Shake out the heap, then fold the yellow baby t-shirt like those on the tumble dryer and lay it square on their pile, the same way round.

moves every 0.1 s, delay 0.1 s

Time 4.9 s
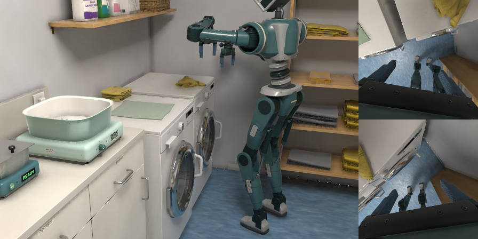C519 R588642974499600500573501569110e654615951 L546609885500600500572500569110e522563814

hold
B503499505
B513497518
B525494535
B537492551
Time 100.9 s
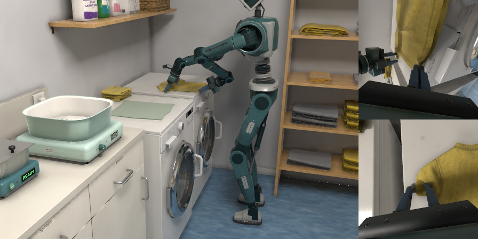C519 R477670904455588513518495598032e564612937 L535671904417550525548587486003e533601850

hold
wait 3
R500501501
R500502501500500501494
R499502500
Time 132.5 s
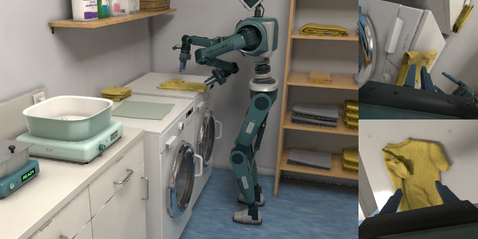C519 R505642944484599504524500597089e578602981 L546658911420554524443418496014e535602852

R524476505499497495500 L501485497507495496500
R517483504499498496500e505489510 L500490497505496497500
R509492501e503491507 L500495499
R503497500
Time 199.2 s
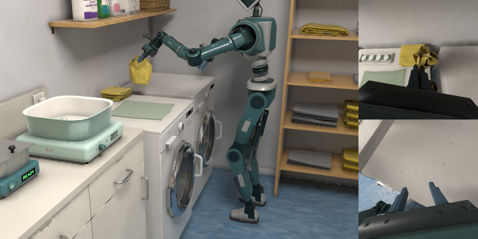C519 R536645962445582482469500595055e633602999 L434615872431572508537526589004e521596814

L484499488501494501500
L491499493500496501500
hold
hold
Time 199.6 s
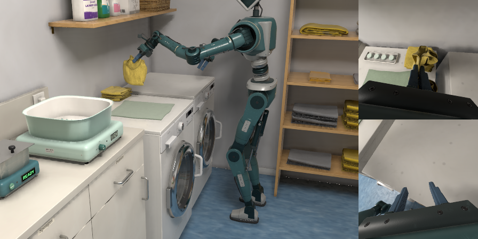C519 R536645962445582482469500595055e633602999 L430615869430572504532526591004e520595815

L501500500
hold
L500500499
L500500499
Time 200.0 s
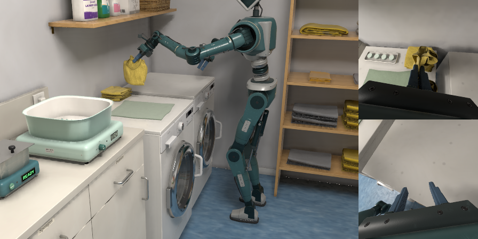C519 R536645962445582482469500595055e633602999 L430615869430572504532526591004e520595815

R499500499 L500500497 B500500498
R498500498500499500500 L500500496 B500500497
R498500498 L500500495500499500500 B500500496
R497500497500499500500 L501500493 B500500495
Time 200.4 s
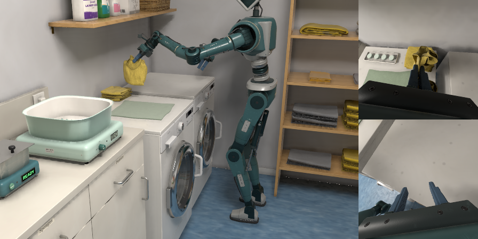C519 R536645962445582482468500595055e633602999 L430615868430572504532526591004e520595815

R496500496500499500500 L501500492500498500500 B500501494
R496500496500498500500 L501500490 B500501492
R496500496 L501500489500498500500 B500501491
R495500495500498500500 L501500488500498500500 B500500490
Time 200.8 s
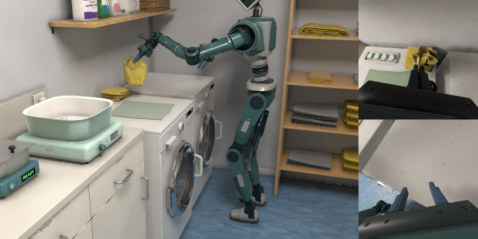C519 R536645962445582482468500595055e633603999 L430615868430572504532526591004e520595814

R494500494500498500500 L501500487500498500500 B500500490
R493500493500497500500 L501500485500498500500 B500500489
R493500494e490501499 L501499484500497500500 B499501487
R492500493500497500500 L501499482500497500500 B499501486
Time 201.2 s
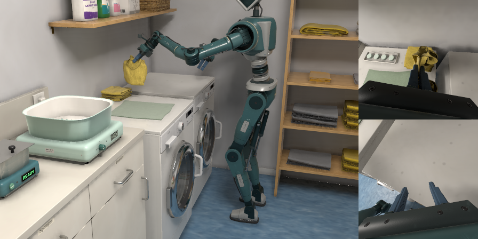C519 R536645962445582482468500595055e634605999 L430615869430572504532526591004e519596814

R492500492500497500500 L502500482500497500500e503497486 B500501485
R492500491500497500500 L502500480500496500500 B500501484
R491500491500497500500 L501501479500496500500 B500501483
R490500491500497500500 L502500478500496500500 B500501483
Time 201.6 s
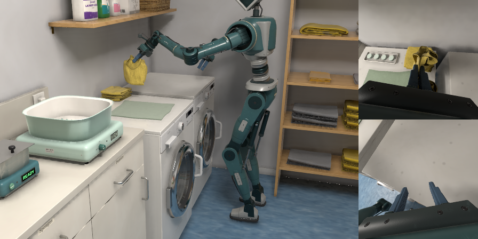C519 R536645962445582482469500595055e635606999 L430615869430572504532526591004e517595812

R490500490500496500500 L502499477500496500500 B500501482
R490500490500496500500 L502500477500496500500 B500501481
R489500489500496500500 L502501475500496500500 B499501480
R489500488500496500500 L502500474500496500500 B499501480
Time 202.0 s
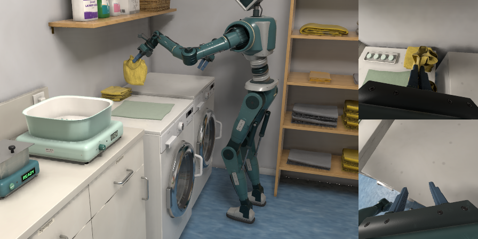C519 R536645963445582482468500595055e636608999 L430615869430572504532526591004e515595811

R489500488500496500500 L502499473500496500500 B500501479
R488500488500496500500 L502500472500496500500 B500502478
R487500488500496500500 L502500472500495500500 B500502477
R488500488500496500500 L503500472500495500500 B500501477
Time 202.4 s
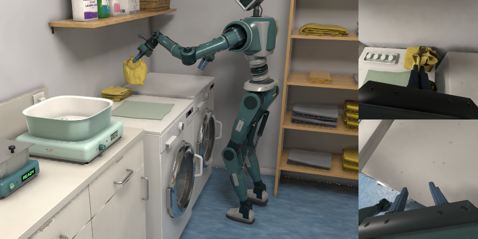C519 R536645963446582482469500595055e637610998 L430615869430572505533526591004e514595810

R488499487500495500500 L503499470500495500500 B500501476
R487500488500495500500 L503500470500495500500 B499501476
R486500487500495500500 L502500469500495500500 B499502475
R486500486500496500500 L503500468500495500500 B500502475
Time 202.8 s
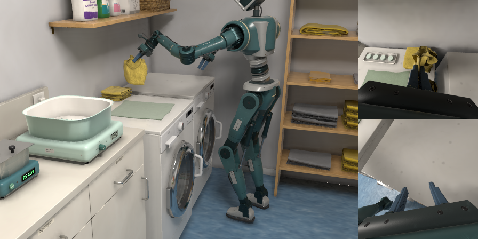C519 R537645963446582482469500595055e638611995 L430615870430572505532526591004e512593808

R486500486500495501500 L503499469500495500500 B500502475
R486500486500495501500 L502500469500495500500 B500501475
R487500486500495500500 L503500468500495500500 B500501474
R486499486500495500500 L503499468500495500500 B500501474
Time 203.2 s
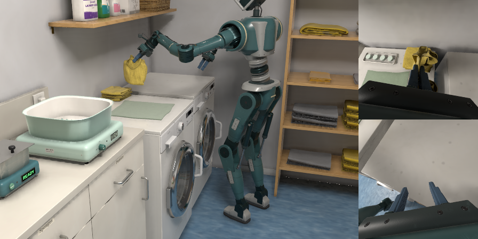C519 R537645963445582483469500595055e639612991 L430615870430572505533526591004e510591806

R485500486500495500500 L502500468500495500500 B499502474
R485500486500495500500 L502501467500495499500 B499502474
R486500486500495500500 L503500467500495500500 B499502474
R486500486500495500500 L503499467500494500500 B500501473
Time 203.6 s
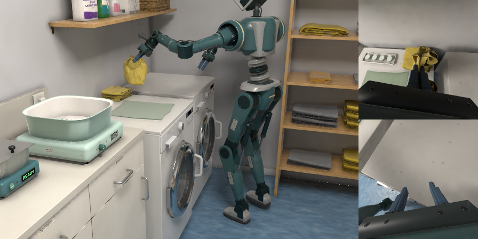C519 R537645963445582483469500595055e640613988 L430615871431572505534526591004e508585805

R486500486500495500500 L503500468500494500500 B500501473
R486500486500495500500 L502500468500495500500 B500501474
R486500486500495500500 L502500468500495500500 B500502474
R486500486500495500500 L502499467500495500500 B500502474
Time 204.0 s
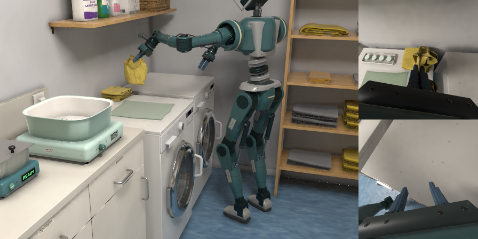C519 R537645964445582483470500595055e641613984 L430615872430571505533526591004e507576804

R486500486500495500500 L503500469500495499500 B499502474
R486499487499495500500 L503500469500495500500 B499501475
R487499487500495500500 L503500469500495500500 B500501475
R487500487500496501500 L502500470500495500500 B500501476
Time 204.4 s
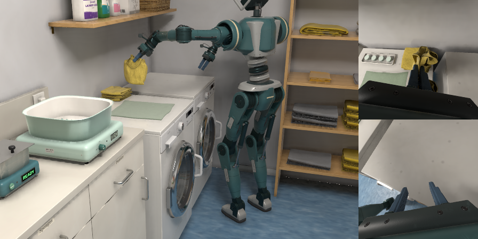C519 R538645964446582482470500595055e642613980 L430615872430571506534526591004e506565805

R486501487500496501500 L501500471500495500500 B500501477
R487500487500496500500 L502500470500495500500 B499501477
R488499488500495500500 L502499471500496500500 B500502477
R488500489500495500500 L502499472500496500500 B500502477
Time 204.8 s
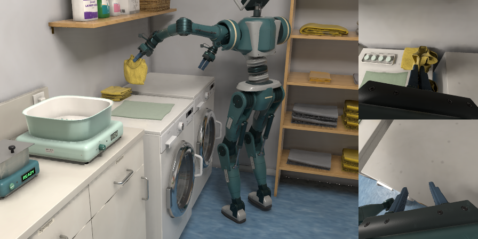C519 R538645964445582483470500596055e643613976 L430615873430572506534526591004e507554808

R488500489500496500500 L501500474500496500500 B500501479
R488500488500496500500 L502500474500495500500 B499501479
R489499489500497500500 L502499475500495500500 B499501480
R489500490500497500500 L502500475500496500500 B500501480
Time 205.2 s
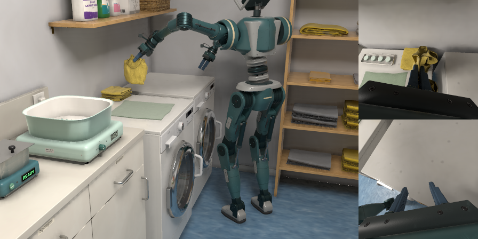C519 R538645964445582483470500595055e643612973 L430615873430571506534526590004e507547811

R490500491500496500500 L501501477500497499500 B500501482
R490500491500496500500 L501500478500497500500 B500501482
R491499491500497500500 L501499479500496500500 B500501484
R492500491500497500500 L501500480500496500500 B500501485
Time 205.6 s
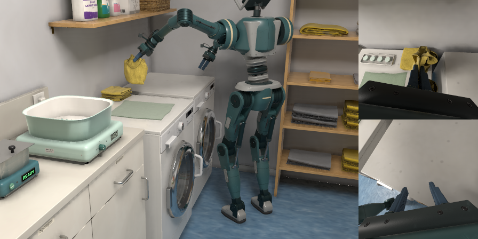C519 R538645964445582483471500596055e643611970 L430615874430572506535526590004e508542815

R492500492500497500500 L501500481500497500500 B500501485
R492500493500498500500 L501500483500497500500 B500501486
R493500494500498500500 L501500484 B500501487
R493500494500498500500 L501500486500498500500 B499501488
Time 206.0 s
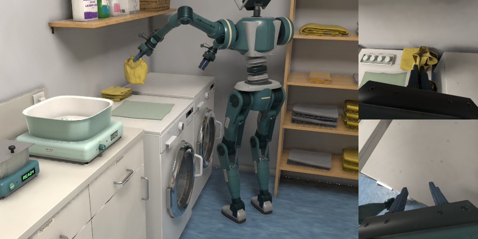C519 R539645965445582484471500596055e643611968 L430615874431572506534526590004e508539817

R494500494500498500500 L500500487500498500500 B499500489
R495500495500498500500 L501500487500497500500 B500500490
R495500495500498501500 L501499489 B500500491
R495500496 L500500492500498500500 B500501493
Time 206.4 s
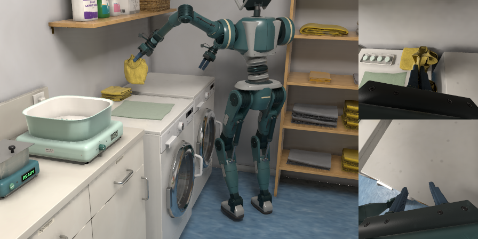C519 R539645965445582484471500596055e643611966 L430615874430572506535526590004e509538819

R497500497500499500500 L500501492 B500501494
R497500497 L500500493 B500501495
R498500498500499500500 L500499495500499500500 B500500496
L500499496 B500500497
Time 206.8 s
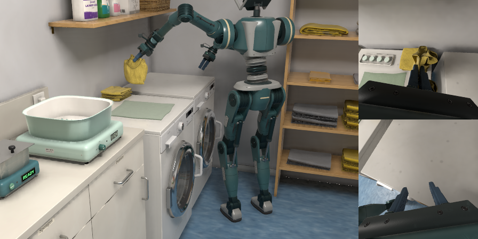C519 R539645965445582484471500596055e643610964 L430615874431572507535526590004e509536820

R499500499 L500500497
hold
hold
hold
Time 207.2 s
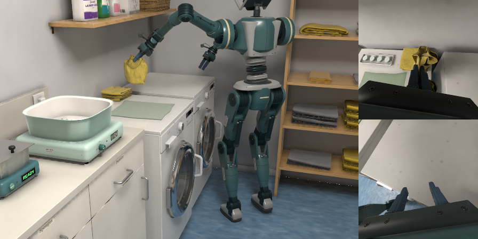C519 R539645965445582484471500596055e643610964 L429615874431572506535526590004e509536820

hold
hold
hold
hold
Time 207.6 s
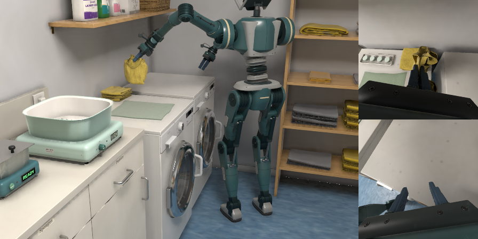C519 R539645965445582484471500596055e643610964 L429615874431572506535526590004e509536820

hold
hold
hold
hold
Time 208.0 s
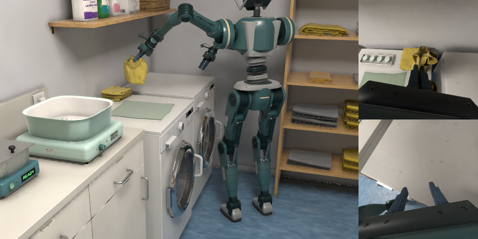C519 R539645965445582484471500596055e643610964 L430615874431572506535526590004e509536820

hold
hold
hold
hold
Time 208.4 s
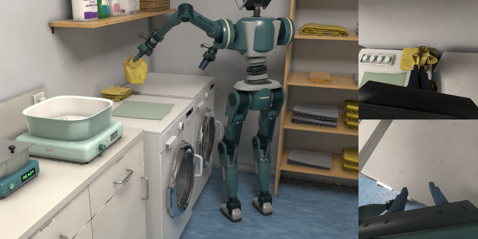C519 R539645965445582484471500596055e643610964 L430615874431572506535526590004e509536820

hold
hold
hold
hold
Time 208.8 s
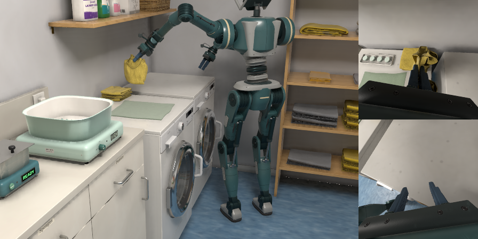C519 R539645965445582484471500596055e643610964 L430615874431572506535526590004e509536820

hold
L497500497
L493500495
L488500492500499500500
L485500490
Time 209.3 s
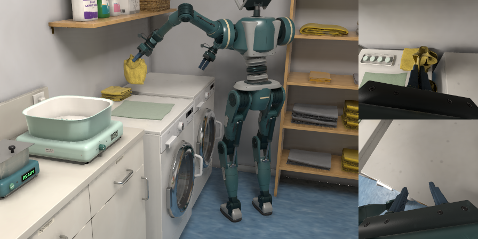C519 R539645965445582484471500596055e643610964 L428615873431572506535526590004e509536821

L483500488
L483500488500499500500
L483500488
L483500488
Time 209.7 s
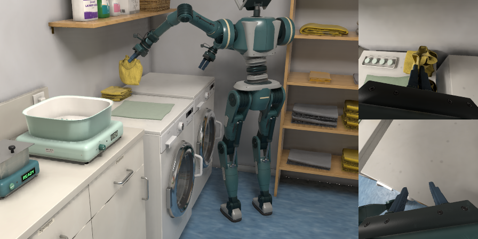C519 R539645965445582484471500596055e643610964 L421615869431572506534526591004e508537822

L483500489500499500500
L484501489
L484501489
L484501488500499501500
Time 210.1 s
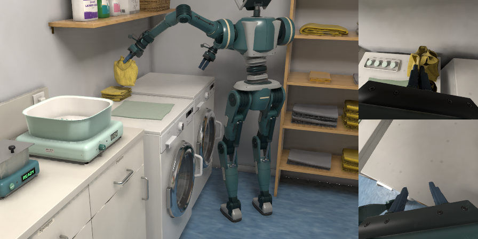C519 R539645965445582484471500596055e643610964 L414616864431572505533526591004e506538823

L483501488
L483502488500499500500
L484502488
L484502488
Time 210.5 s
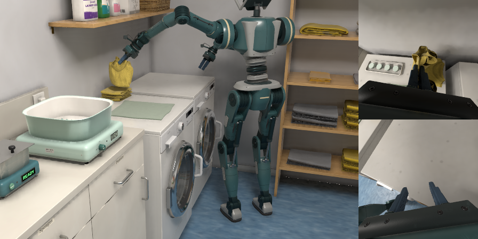C519 R539645965445582484471500596055e643610964 L407616858430572504532526591004e503541825

L484502488
L484502488500499500500
L484502488
L484502487
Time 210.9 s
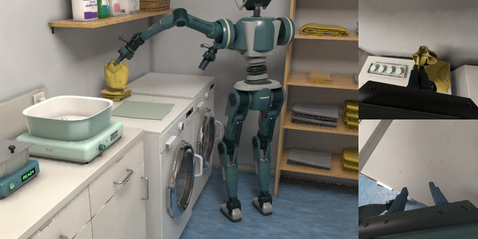C519 R539645965445582484471500596055e643610964 L400617854431572503531526591004e501545826

L485505488
L486509489
L488511490
L490513492
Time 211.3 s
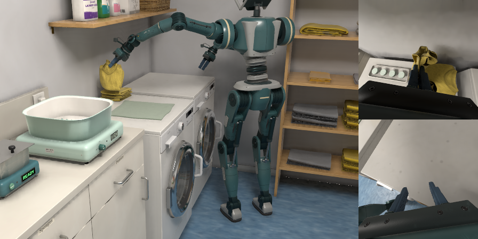C519 R539645965445582484471500596055e643610964 L394620849431572503531526591004e499549826

L495514498498499501500
L500515506496499502500
L503511513494500502500
L504506516493501502500
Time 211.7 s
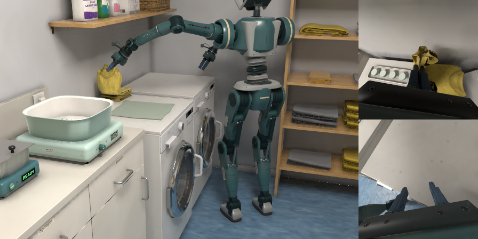C519 R539645965445582484471500596055e643610964 L392626849429571500530530590004e496553830

L504502514494501502500
L503502511496501501500
hold
L500500502499500500500
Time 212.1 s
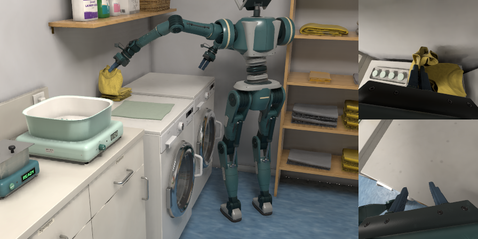C519 R539645965445582484471500596055e643610964 L394627854428569497531537588004e495553831

hold
hold
hold
hold
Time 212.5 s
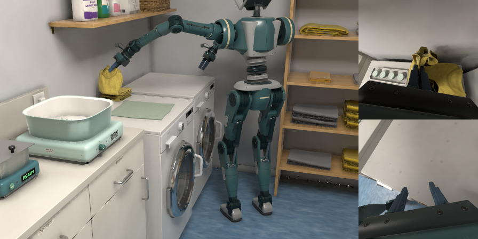C519 R539645965445582484471500596055e643610964 L394627855428569496531537587004e495553831

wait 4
L503501502499500501500
L505501505497500501500
L507502509494500502500
L508503512493500502500
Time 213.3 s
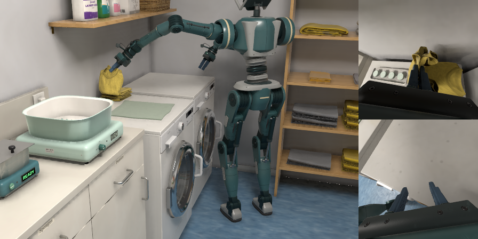C519 R539645965445582484471500596055e643610964 L395628856427569494531540586004e495553831

L508505514492500502500
L506506514491501502500
L505507515490502503500
L505507514490502503500
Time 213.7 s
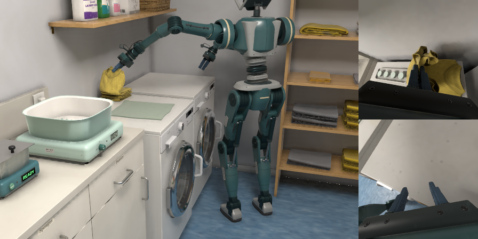C519 R539645965445582484471500596055e643610964 L398630861425565487531551580004e494554833

L504508513490501502500
L503509513490501502500
L503509512490501502500
L503509512490502502500
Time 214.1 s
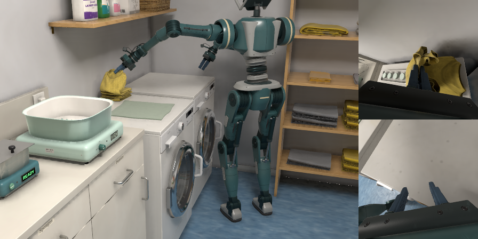C519 R539645965445582484471500596055e643610964 L400634867423560480530563572004e492560836

L503509511490502502500
L502510511490501502500
L502511511490501502500
L502512512490501502500
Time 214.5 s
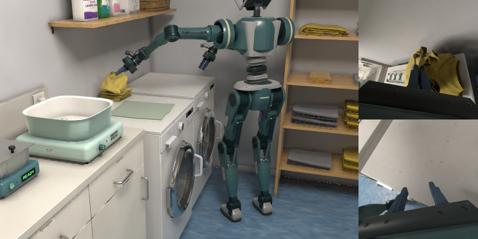C519 R539645965445582484471500596055e643610964 L401638872421555473530573561004e490567839

L502512511489501502500
L502512511489501502500
L502512510490502502500
L502512509490502501500
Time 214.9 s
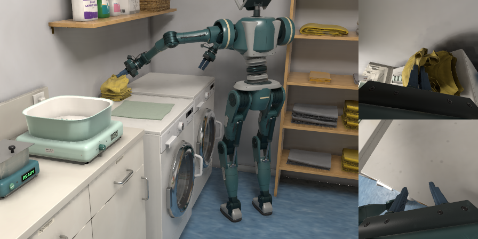C519 R539645965445582484471500596055e643610964 L402643876419548467529582549004e488576844

L501509506492501501500
L501507505494500501500
hold
hold
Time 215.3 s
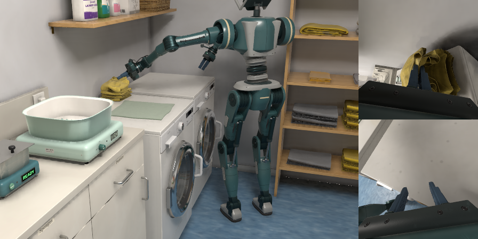C519 R539645965445582484471500596055e643610964 L403646879418544463529587540004e488584848

hold
hold
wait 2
L500500500499500500500
L500501500
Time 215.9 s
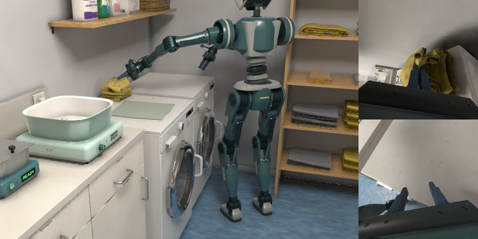C519 R539645965445582484471500596055e643610964 L403646879418544463529587540004e488583848

L500503501498501500500
L500505502496501500500
L501508503495501501500
L501509504495501501500
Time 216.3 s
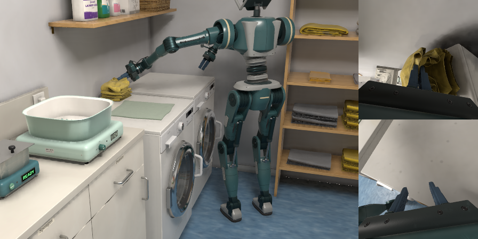C519 R539645965445582484471500596055e643610964 L403648879418542462529589536004e488585849

L501509504494501501500
L500508502493501500500
L501509502493501500500
L500509501494501500500
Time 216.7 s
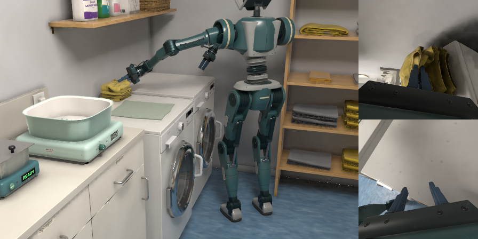C519 R539645965445582484471500596055e643610964 L403651881417538460529592528004e489590852

L500510502494500500500
L500509501494500500500
L501507501495501500500
L500504500
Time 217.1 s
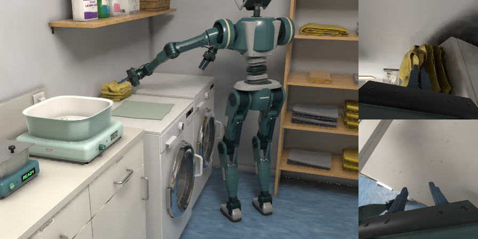C519 R539645965445582484471500596055e643610964 L403655881416534457529594520004e489594856

L500502500499500500500
hold
hold
L501500501
L501499502500500500510
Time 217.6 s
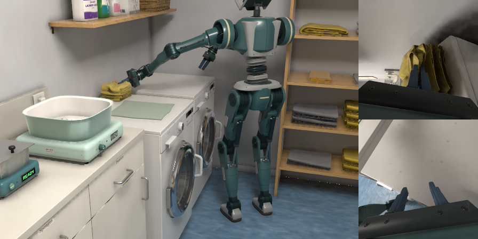C519 R539645965445582484471500596055e643610964 L403656881416534457528594518004e490595856

L501498501500500500506
L500498501500500500507
L499497500
L499495500500500500512
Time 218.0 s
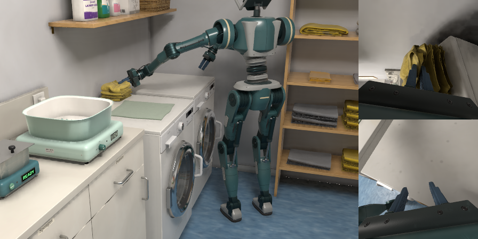C519 R539645965445582484471500596055e643610964 L403655882416533457528594518011e490595856

L499496500
L500497501
L502498503
L504499506
